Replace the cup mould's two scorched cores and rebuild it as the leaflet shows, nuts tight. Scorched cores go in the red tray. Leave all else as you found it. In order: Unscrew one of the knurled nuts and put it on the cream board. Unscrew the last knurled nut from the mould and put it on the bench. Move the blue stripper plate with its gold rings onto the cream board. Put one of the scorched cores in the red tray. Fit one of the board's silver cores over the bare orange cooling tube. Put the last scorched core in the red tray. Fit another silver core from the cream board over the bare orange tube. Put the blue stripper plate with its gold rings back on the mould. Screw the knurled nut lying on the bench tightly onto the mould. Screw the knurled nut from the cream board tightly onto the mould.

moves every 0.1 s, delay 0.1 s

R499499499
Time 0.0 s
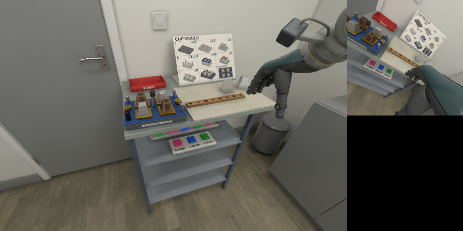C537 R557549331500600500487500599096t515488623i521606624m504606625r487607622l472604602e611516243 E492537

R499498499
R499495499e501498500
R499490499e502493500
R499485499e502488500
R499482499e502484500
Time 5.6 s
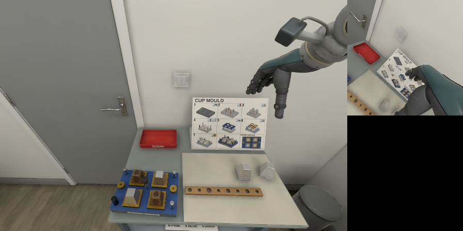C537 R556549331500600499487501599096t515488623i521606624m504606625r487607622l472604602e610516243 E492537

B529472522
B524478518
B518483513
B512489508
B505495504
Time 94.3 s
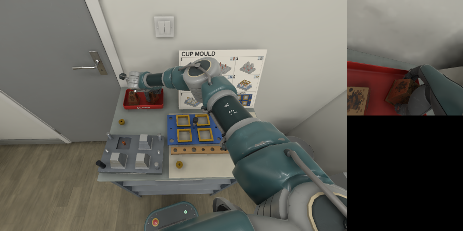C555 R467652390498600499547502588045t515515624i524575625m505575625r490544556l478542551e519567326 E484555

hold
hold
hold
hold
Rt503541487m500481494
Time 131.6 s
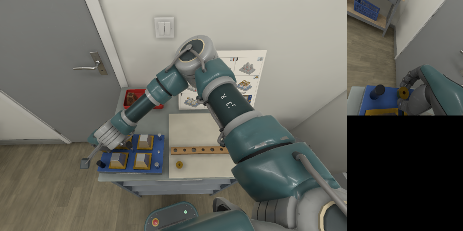C555 R425645308498600498411499545025t514525624i524564625m506566625r490543556l478542551e513553326 E484555

R483499499494500497500t500496500i500506500m500506500r500500501l500500501e491508497
R481497494493500508500t500494500i500511500m500510500r500499504l500498504e505520501
R480496498498501514500t502499499i500510500r500497505l500499503
R481495505505501514500m500505500r500498506l501498505
R486496513511501509500t501507499r500500504l500500503
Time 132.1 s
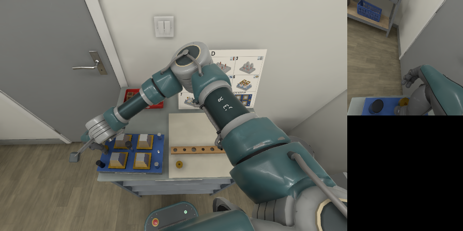C555 R417644308497599490411502546052t515508624i523575625m506575625r490541559l478540554e511558325 E484555

R494498518514500503500t498509500r500500504l500500503
R505499519513500496500t494509500r500500502l500500502
R515502515510501490500t491505500r500500502
R520504504503500487500t490499500r500500502e496488500
R520504493496500487500t492494501l501500501e502496501
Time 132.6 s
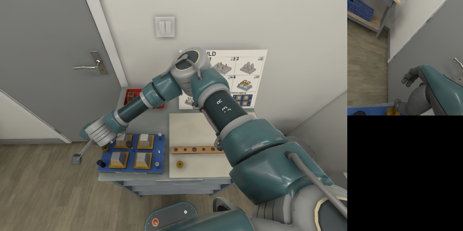C555 R415643316494599508412491546040t520521623i524577625m506576625r490540564l478540558e510559325 E484555

R513503484490500491500t496492501e503501501
R504502479487500497500t499492501
R493500482488500505500t502495500l500499501
R485498487491500511500t504498500
R482497496498501513500t506502500
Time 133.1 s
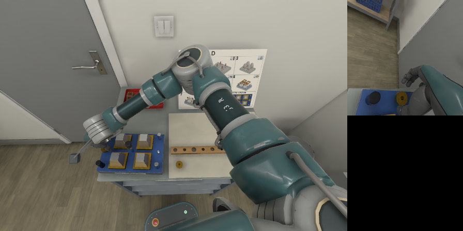C555 R421644309506600493411509545050t508512624i524577625m506576625r490540566l479540559e511559325 E484555

R481496505505501513500t507506501
R486496514511501509500t504509500
R495498520514501504500t500511500
R506500519513501496500t496509500
R515502515510501489500t493505500
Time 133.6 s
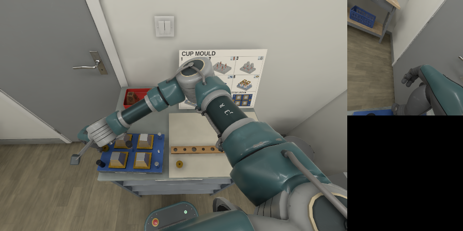C555 R413643313489599502412489546047t522514624i524577625m506576625r490540566l479539560e514566326 E484555

R519504505504500486500t491498500
R520505494496500487500t492493500
R514504484490500491500t496490500
R506503479487500497500t500489501
R494500481488500504500t503491501
